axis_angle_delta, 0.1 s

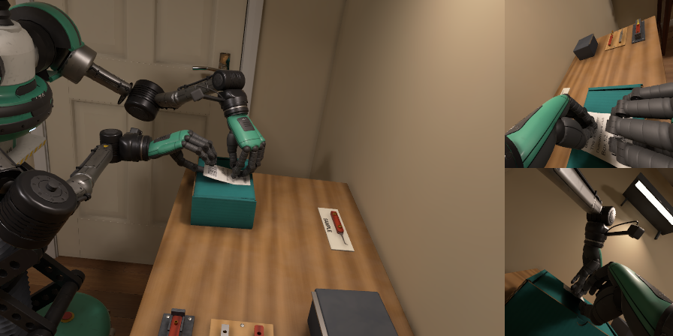R 512 1 104, 82 0 -57, 57 6 82, 20, tips 15 28 124, 21 63 126, 4 63 125, -12 63 121, -27 65 109. L 584 -2 89, -7 -1 -100, -65 76 4, 0, tips 13 -44 122, 23 -48 125, 4 -48 124, -13 -51 122, -28 -53 110. Base. Camera 566 -893 532, 5 90 -43, 99 0 12

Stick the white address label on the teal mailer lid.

right position: -0.3 0.0 0.1; rotation: 0.32 0.81 0.49 0.2; gripper: 2.2; thumb: -0.1 -0.1 0.0; index: 0.0 0.0 0.0; middle: 0.0 0.0 0.0; ring: 0.0 0.0 0.0; little: 0.0 0.1 0.0
left position: 0.0 0.1 -0.4; rotation: 0.45 0.89 0.09 0.3; thumb: 0.2 -1.2 -0.5; index: -0.2 0.6 -0.3; middle: 0.0 0.2 -0.1; ring: 0.0 -0.1 0.0; little: 0.0 0.0 0.0
base: 0.0 0.0 0.0
